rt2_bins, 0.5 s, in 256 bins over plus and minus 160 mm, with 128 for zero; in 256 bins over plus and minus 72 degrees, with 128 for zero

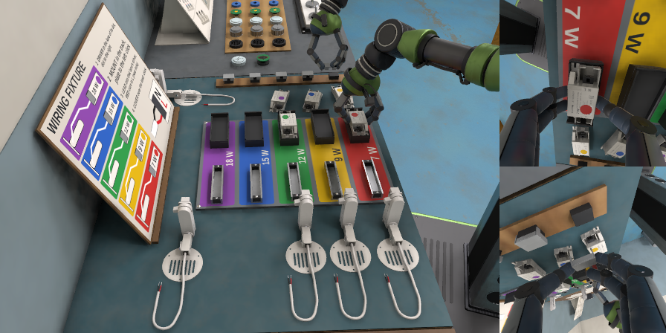R 487 -157 77, -25 59 -77, -97 -15 21, 20, tips 0 -19 144, 12 24 147, -12 12 143. L 373 39 50, -5 -10 -99, 94 32 -8, 33, tips 0 25 144, 12 -26 146, -12 -26 146. Base. Camera 331 999 764, 24 -68 -69, -95 -31 -3

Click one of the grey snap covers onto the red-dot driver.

0 144 208 156 128 128 128 246 128 129 128 128 126 128 128 127 128 128 128 128 128 128 128 217 128 129 129 128 129 127 128 129 127 128 128 128
